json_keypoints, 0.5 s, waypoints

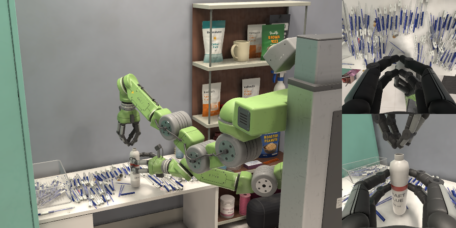R 624 366 127, 83 55 -8, 56 -83 0, 34, tips 19 -24 146, 18 26 146, -18 25 146, -18 -24 145. L 665 384 209, 8 1 -100, 6 -100 0, 0, tips 18 7 147, 18 -7 147, -18 -7 147, -18 7 147. Camera -1031 901 867, 88 -37 -29, -39 -92 -1
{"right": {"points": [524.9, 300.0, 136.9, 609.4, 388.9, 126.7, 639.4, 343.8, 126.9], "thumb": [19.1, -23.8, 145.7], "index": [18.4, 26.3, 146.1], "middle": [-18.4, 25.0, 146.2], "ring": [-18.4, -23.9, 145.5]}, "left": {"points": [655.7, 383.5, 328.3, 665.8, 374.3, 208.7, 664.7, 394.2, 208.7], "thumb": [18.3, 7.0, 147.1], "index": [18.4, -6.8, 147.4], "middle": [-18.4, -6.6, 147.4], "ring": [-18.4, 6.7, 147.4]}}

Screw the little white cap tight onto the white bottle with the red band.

{"right": {"points": [530.6, 314.6, 125.9, 617.3, 399.2, 115.6, 639.8, 367.0, 115.7], "thumb": [19.2, 9.2, 129.7], "index": [17.4, -21.7, 118.1], "middle": [-19.4, -22.8, 117.3], "ring": [-19.4, 20.3, 119.5]}, "left": {"points": [608.0, 392.6, 327.1, 615.0, 381.4, 207.4, 617.8, 401.2, 207.3], "thumb": [18.3, 0.6, 142.6], "index": [18.4, 4.0, 141.1], "middle": [-18.4, 6.3, 140.6], "ring": [-18.4, -6.2, 140.5]}}
